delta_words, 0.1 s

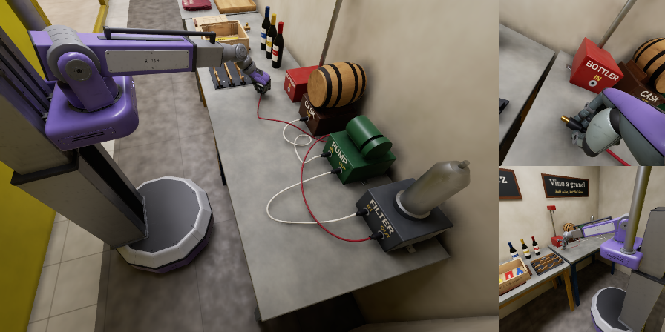R 70 675 969, 1 100 9, 100 0 -9, 11, tips 15 33 121, 24 60 122, 6 58 123, -8 30 73, -17 31 64. Base. Camera 1522, 1 80 59, 100 -1 0

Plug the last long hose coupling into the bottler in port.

R right 5 up 10 near 3 cw 8 close 11t502516495i499493499m500492497r500499496l501500496 B500500500
